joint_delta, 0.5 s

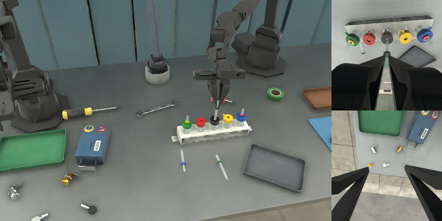R joints 2 -5 89 -3 95 1, 397 -472 1081, 2 -6 -100, 0 100 -6, 66. L joints 59 18 86 -19 59 49, 373 70 962, 41 -12 -91, 29 96 0, 6. Camera 961 -322 1567, -69 26 -68, 35 94 1

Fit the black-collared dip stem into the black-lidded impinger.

L500508516499479509496
